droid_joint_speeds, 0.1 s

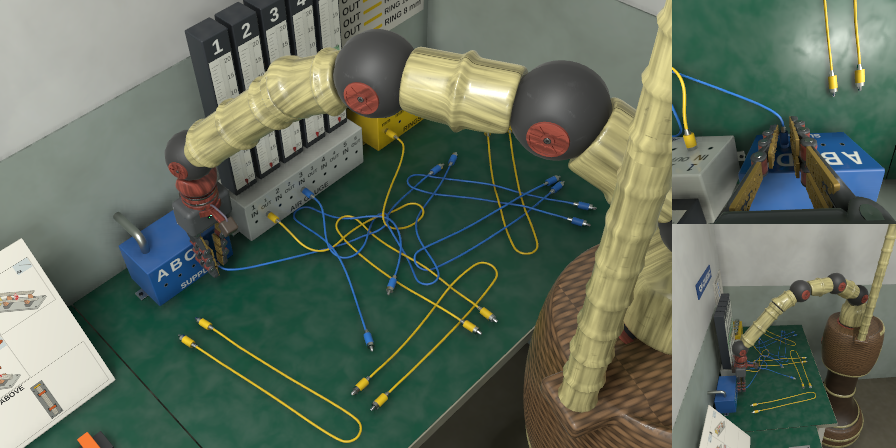R joints -45 62 18 51 -1 45 22, 588 549 59, 4 2 -100, -39 92 0, 18. Torso joints 334. Base. Camera -404 604 1186, 64 -19 -74, -35 -93 -6

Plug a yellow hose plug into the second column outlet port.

[-0.02, -0.25, 0.02, 0.16, 0.00, 0.06, 0.02, 0.86, 0.000, 0.000, 0.000, 0.00]
